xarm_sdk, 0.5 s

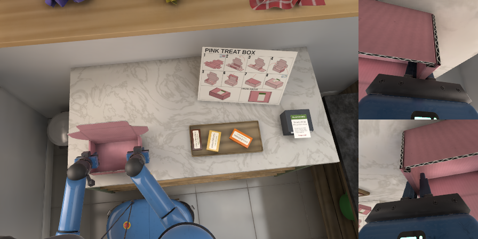R 440 -33 42, 47 2 -88, -4 100 0, 13. L 434 197 22, 47 2 -88, -4 100 0, 13. Base. Camera 178 -208 1292, 31 -1 -95, -5 -100 0
right.set_servo_cartesian([440.4, -32.6, 42.1, 179.8, 28.2, -177.8])
right.set_gripper_position(119)
left.set_servo_cartesian([433.5, 196.9, 22.5, -179.9, 27.8, -177.6])
left.set_gripper_position(118)
base.move(0.0, 0.0, 0.0)

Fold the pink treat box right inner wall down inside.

right.set_servo_cartesian([440.7, -32.9, 23.4, 179.9, 28.0, -178.0])
right.set_gripper_position(92)
left.set_servo_cartesian([433.4, 196.7, 18.3, -180.1, 28.1, -177.9])
left.set_gripper_position(1)
